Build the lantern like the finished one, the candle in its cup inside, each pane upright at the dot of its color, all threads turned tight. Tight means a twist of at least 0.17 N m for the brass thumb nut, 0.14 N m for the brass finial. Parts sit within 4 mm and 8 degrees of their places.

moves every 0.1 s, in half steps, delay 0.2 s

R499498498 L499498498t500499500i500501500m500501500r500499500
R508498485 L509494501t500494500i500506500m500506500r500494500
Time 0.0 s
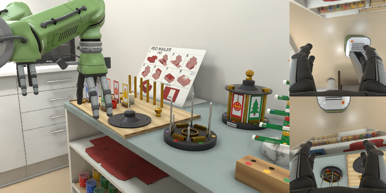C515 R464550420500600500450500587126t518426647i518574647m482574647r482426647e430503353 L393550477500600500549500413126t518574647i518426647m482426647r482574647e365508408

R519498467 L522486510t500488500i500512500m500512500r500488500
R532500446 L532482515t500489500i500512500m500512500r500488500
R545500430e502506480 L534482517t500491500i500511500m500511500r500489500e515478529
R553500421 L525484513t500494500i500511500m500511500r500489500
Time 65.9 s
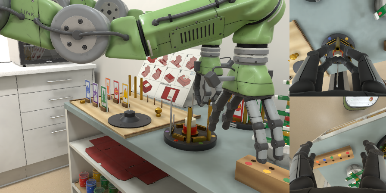C515 R549550366500600500467500594126t518426647i518574647m482574647r482426647e472500365 L551555449499600502526502403009t518512647i518487647m482494646r482507646e474486453

Lt500506500i500495500m500493500r500507500
Lt500508499i500493499m500489500r500510500
Lt500505500i500495500m500489501r500510501
Li500497500
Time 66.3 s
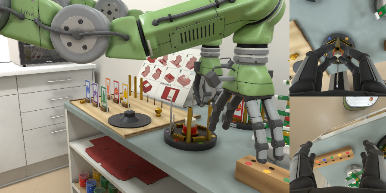C515 R549550366500600500467500594126t518426647i518574647m482574647r482426647e472500365 L551555449499600502526502403017t518516647i518484647m482490646r482511646e474486453

L496494501i500499500
Re504498501 L496476501m500498500e503498501
L497454503r500501500e501488502
Re504504501 L493440511e497478505
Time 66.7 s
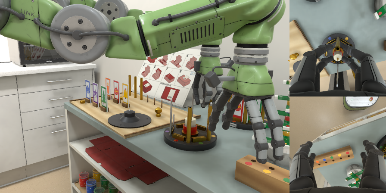C515 R549550366500600500467500594126t518426647i518574647m482574647r482426647e472500365 L551554449499600502526502403024t518520647i518480647m482481647r482519647e474486453

L484436524e493480511
L471458549
L460482573
L452496588
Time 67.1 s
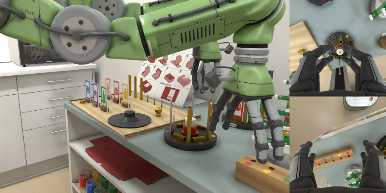C515 R549550366500600500467500594126t518426647i518574647m482574647r482426647e472500365 L549542452500600502526502403024t518520647i518480647m482480646r482520647e473483455

L450500595
L448502596
L448502596500498500500
L450500595e469516537
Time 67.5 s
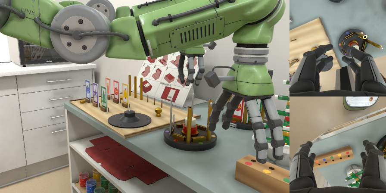C515 R549550366500600500467500594126t518426647i518574647m482574647r482426647e472500365 L539541472499600501526501403024t518520647i518480647m482480647r482520647e464486462

L449500593e473516535
L449500593501498502500e475512535
L448500596e478508536
L448502596500498500500e480508536
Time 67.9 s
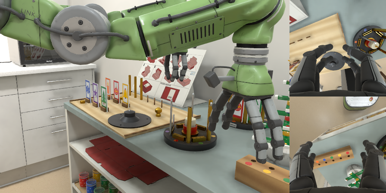C515 R549550366500600500467500594126t518426647i518574647m482574647r482426647e472501365 L530541490500600501527501404024t518520647i518480647m482480647r482520647e456490470

Re503498501 L450502595500498500500e482508535
L449500593500498500500e486504536
Re503496501 L449498593e487504538
L449500593
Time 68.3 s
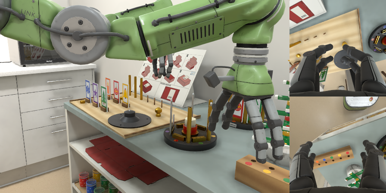C515 R549550366500600500467500594126t518426647i518574647m482574647r482426647e473501365 L518542514500600500528500404024t518520647i518480647m482480647r482520647e450492478

L449502593500498500500
L449502593
L449500593
L449498593502498499500
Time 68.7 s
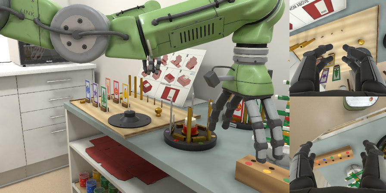C515 R549550366500600500467500594126t518426647i518574647m482574647r482426647e472500365 L507542534500600499529499404024t518520647i518480647m482480647r482520647e447492486

L451500591
L456510581
L464520566
L477540541
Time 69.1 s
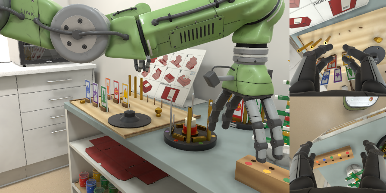C515 R549550366500600500467500594126t518426647i518574647m482574647r482426647e472500365 L496543555500600499530499405024t518520647i518480647m482480647r482520647e445490497

L490556516
L496556501
L499544496
L499522496
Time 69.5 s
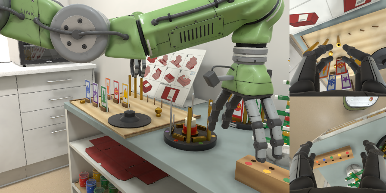C515 R549550366500600500467500594126t518426647i518574647m482574647r482426647e472500365 L492553563500600499530499405024t518520647i518480647m482480647r482520647e445492502

L499506496
hold
hold
hold
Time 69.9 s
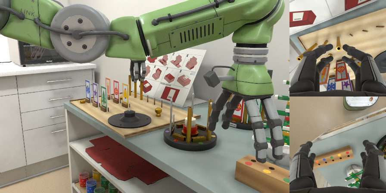C515 R549550366500600500467500594126t518426647i518574647m482574647r482426647e472500365 L492558563500600500530500405024t518520647i518480647m482480647r482520647e444495502

hold
L499498496
L501498496
L501498496
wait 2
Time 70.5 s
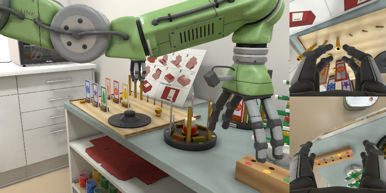C515 R549550366500600500467500594126t518426647i518574647m482574647r482426647e472500365 L493557562500600500530500405024t518520647i518480647m482480647r482520647e444495502

Lt500499500i500501500m500501500r500499500
Lt500495500i500505500m500505500r500495500
Lt500495500
Lt500495500i500505500m500505500r500495500
Lt500495500i500505500m500505500r500495500
Lt500495500i500505500m500505500r500495500
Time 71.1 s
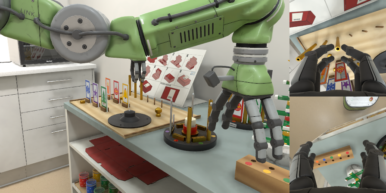C515 R549550366500600500467500594126t518426647i518574647m482574647r482426647e472500365 L493558562500600500530500405016t518515647i518484647m482484647r482516647e444495501

Lt500495500i500505500m500505500r500495500
Lt500500499i500501500m500505500r500495500
Lt500500499m500505500r500495500
Lm500505500r500495500
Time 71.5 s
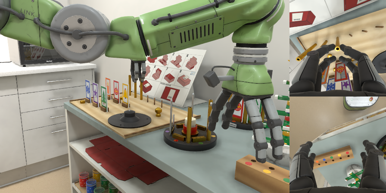C515 R549550366500600500467500594126t518426647i518574647m482574647r482426647e472500365 L493557562500600500530500405009t518512647i518486647m482489647r482511647e444495501

Lt500498499i500504498m500502499r500498499
Lt500491497i500514495m500510495r500490495
Lt500485494i500522490m500518490r500482490
Lt500482491i500526487m500522487r500478487
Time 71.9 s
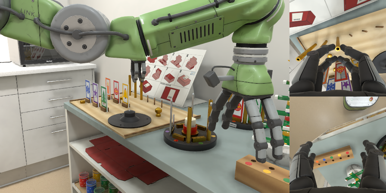C515 R549550366500600500467500594126t518426647i518574647m482574647r482426647e472500365 L493558562500600500530500405010t518513647i518487647m482493647r482507647e444495501

hold
hold
R499496498 L499494498t500483492
R499486498e502492499 L499484498e503496501
R497474499e504484499 L499472498e503490501
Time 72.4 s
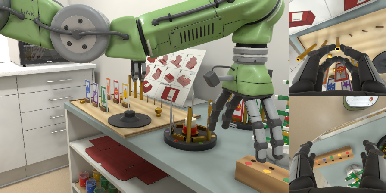C515 R549550366500600500467500594126t518426647i518574647m482574647r482426647e472500365 L493558562500600500530500405006t518511646i518489647m482495645r482505645e444495501

R497476499e502484499 L497474497e501486502
R497484499e502486499 L497480497e501484502
R497488499e502486499 L497486499e503484501
R499486498e502486499 L499484498e503484501
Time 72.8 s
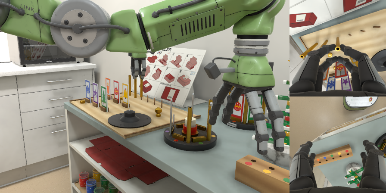C515 R549546366500600500467500594126t518426647i518574647m482574647r482426647e473497365 L493553562500600500530500405006t518511646i518489647m482495645r482505645e444494501

R499486498e502486499 L499484498e503486501
Re502490499 Le501488502
Re500494500 Le501492502
hold
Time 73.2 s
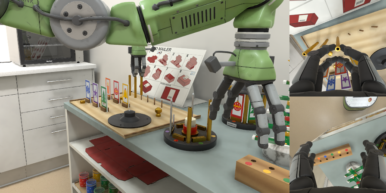C515 R549543366500600500467500594126t518426647i518574647m482574647r482426647e473494365 L493551562500600500530500405006t518511646i518489647m482495645r482505645e444490501

hold
Re502500499 Le501498502
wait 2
L497474499
L499448496
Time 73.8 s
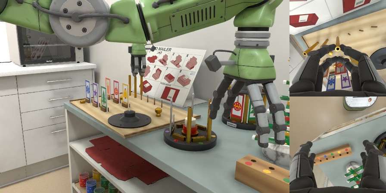C515 R549543366500600500467500594126t518426647i518574647m482574647r482426647e473494365 L493550562500600500530500405006t518511646i518489647m482495645r482505645e444489502

L512434484
L526434469
L545448450
L562468431500502500500
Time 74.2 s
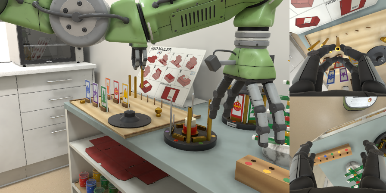C515 R549543366500600500467500594126t518426647i518574647m482574647r482426647e473493365 L495540560500600500530500405006t518511646i518489647m482495645r482505645e445486501

L567478419500504500500
L566478415498506501500
L562478410498506501500e529490466
L557478407500506500500e526494463
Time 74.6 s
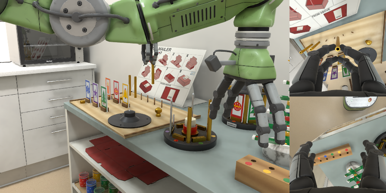C515 R549543366500600500467500594126t518426647i518574647m482574647r482426647e473493365 L508533545500600500528500404006t518511646i518489647m482495645r482505645e450481495

L550478403499506498500e521494460
L545476400499508498500
L538480398498508501500
L533478396498506501500
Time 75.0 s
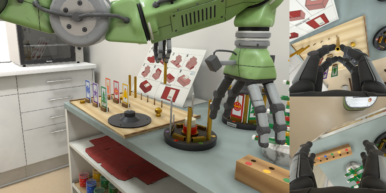C515 R549543366500600500467500594126t518426647i518574647m482574647r482426647e473493365 L521529525500600501524500403006t518511646i518489647m482495645r482505645e455480486

L524478394498506501500
L517478392500506500500
L508478391500508500500e497496455
L502478391497508499500
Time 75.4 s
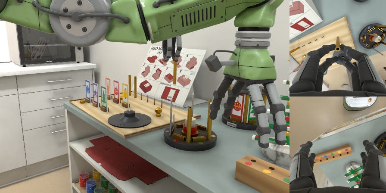C515 R549543366500600500467500594126t518426647i518574647m482574647r482426647e473493365 L528524502500600501518501402006t518511646i518489647m482495645r482505645e456477476

L496478392497506499500
L488478393498506501500
L480480393498506501500e486492460
L476478394498506501500e482500464
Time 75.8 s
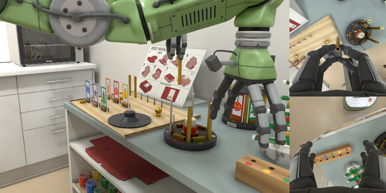C515 R549543366500600500467500594126t518426647i518574647m482574647r482426647e473493365 L528520478500600501513501401006t518511646i518489647m482495645r482505645e454475466

L470478396498506501500e481504464
L467478399498506501500e481502466
L466482410e484506469
Re502498499 L469490426e490512476
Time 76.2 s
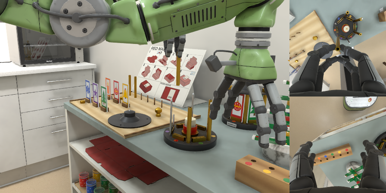C515 R549543366500600500467500594126t518426647i518574647m482574647r482426647e473494365 L523515455501600500509500400006t518511646i518489647m482495645r482505645e449475458

L477510453
L487530477
L494536494
L496532501
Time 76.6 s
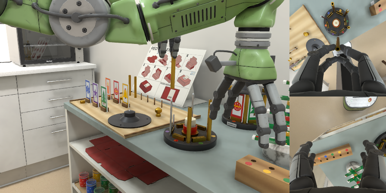C515 R549543366500600500467500594126t518426647i518574647m482574647r482426647e473494365 L518516440500600500508500400006t518511646i518489647m482495645r482505645e445477452

L497516503
L496504501
hold
hold
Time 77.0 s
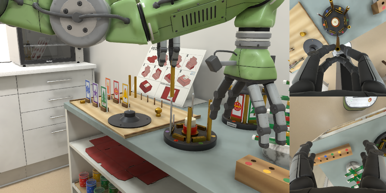C515 R549543366500600500467500594126t518426647i518574647m482574647r482426647e473494365 L517521440500600500508500400006t518511646i518489647m482495645r482505645e444482452

hold
hold
L497500505
hold
hold
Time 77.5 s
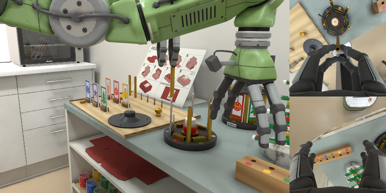C515 R549543366500600500467500594126t518426647i518574647m482574647r482426647e473494365 L517521440500600500508500400006t518511646i518489647m482495645r482505645e444482452

L496498501
hold
hold
L498502501503500501500
L498508501
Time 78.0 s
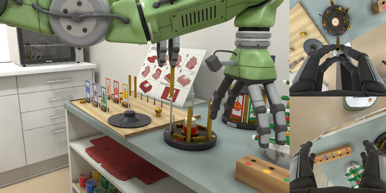C515 R549543366500600500467500594126t518426647i518574647m482574647r482426647e473494365 L517521440500600500508500400006t518511646i518489647m482495645r482505645e444482452

L498512501
L498512501
L496510501
L496510501
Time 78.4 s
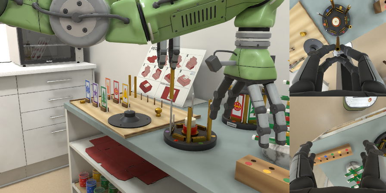C515 R549543366500600500467500594126t518426647i518574647m482574647r482426647e473494365 L517523440499600501508501400006t518511646i518489647m482495645r482505645e445483452

Lt500482491i500524488
hold
hold
L496516501
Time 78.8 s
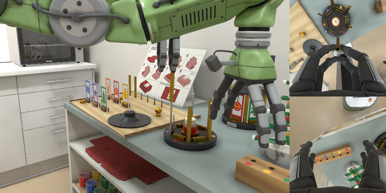C515 R549543366500600500467500594126t518426647i518574647m482574647r482426647e473493365 L517525440499600501508501400006t518511646i518489647m482495645r482505645e444484452

L496534501
L496558501e492522502
Re502496499 L496574501e492526500
L497586503
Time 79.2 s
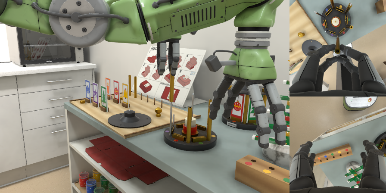C515 R549543366500600500467500594126t518426647i518574647m482574647r482426647e473493365 L517529440500600501508501400006t518510646i518488647m482495645r482505645e444486452

L497586503
L497578503
L494568502
L496548501
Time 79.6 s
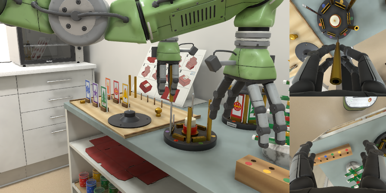C515 R549543366500600500467500594126t518426647i518574647m482574647r482426647e473493365 L518545441500600501508501400006t518510646i518488647m482495645r482505645e442492452

L494528502
L494512502
hold
hold
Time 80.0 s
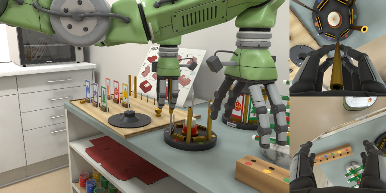C515 R549543366500600500467500594126t518426647i518574647m482574647r482426647e473493365 L518555440499600501508501400006t518510646i518488647m482495645r482505645e442497453

hold
L496500501t500487494i500519492m500516492r500484492
Lt500496499i500507498m500506498r500494498
Lt500501500i500499500m500499500r500501500
Lt500501500m500499500r500501500
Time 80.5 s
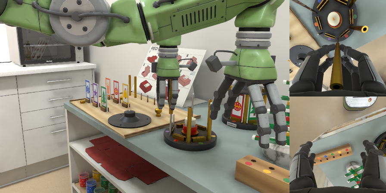C515 R549543366500600500467500594126t518426647i518574647m482574647r482426647e473493365 L518555440499600501508501400007t518511646i518488647m482495645r482505645e442497453

Lt500501499i500498499m500498499r500502499
Lt500502499i500498499m500498499r500502499
Lt500505500i500495500m500493500r500507500
Lt500508500i500494500m500489501r500511501
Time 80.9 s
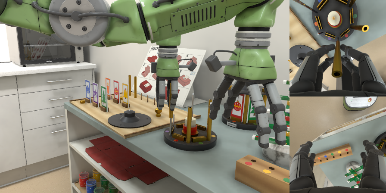C515 R549543366500600500467500594126t518426647i518574647m482574647r482426647e473493365 L517555441499600501508501400011t519513646i518486647m482492645r482508645e441497453

Lt500505500
Lm500493501r500507501
L498496501
L496476501
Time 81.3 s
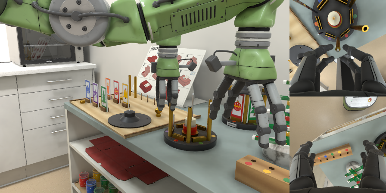C515 R549543366500600500467500594126t518426647i518574647m482574647r482426647e473493365 L517555441499600501508501400023t518520646i518481647m482483646r482517646e442497453

L497454503
L495440510r500501500
L491438524
L486456550
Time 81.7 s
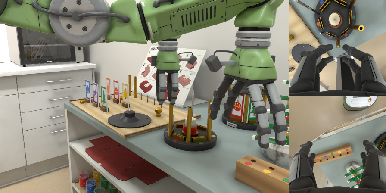C515 R549543366500600500467500594126t518426647i518574647m482574647r482426647e473493365 L517548441500600501508501400024t518520646i518480647m482481646r482519646e441495453

L480482577
L474496594500498500500
L472500601502496499500
L471500603502494499500
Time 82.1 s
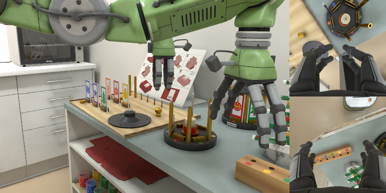C515 R549543366500600500467500594126t518426647i518574647m482574647r482426647e473493365 L515541451500600501508501400024t518520646i518480647m482481646r482520646e439491456

L473502603501494502500
L473502603501494502500
L473500603502494499500
L473500603502494499500
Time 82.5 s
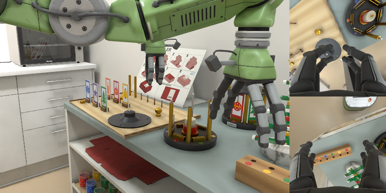C515 R549543366500600500467500594126t518426647i518574647m482574647r482426647e473493365 L509541476499600500512500401024t518520646i518480647m482481646r482520646e434492462

L473500603502494499500
L473500603502494499500
L472502601500494500500
L473500603500494500500
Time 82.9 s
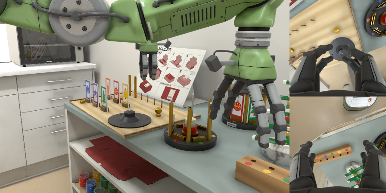C515 R549543366500600500467500594126t518426647i518574647m482574647r482426647e473493365 L503542499500600500517500401024t518520646i518480647m482481646r482520646e433492467

L473500603502494499500
L472500601502494499500
L472500601503494501500
L475500602502494499500
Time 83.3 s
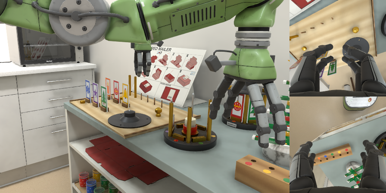C515 R549543366500600500467500594126t518426647i518574647m482574647r482426647e473493365 L497542521500600500521500402024t518520646i518480647m482481646r482520646e435492475

L474500600502494499500
L472500601502494499500
L474500600502494499500
L474500600
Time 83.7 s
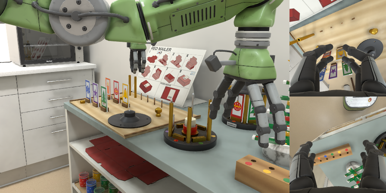C515 R549543366500600500467500594126t518426647i518574647m482574647r482426647e473493365 L493542541500600499525499403024t518520646i518480647m482481646r482520646e439490487

L474500598502496499500
L478508586
L482520570
L490540541
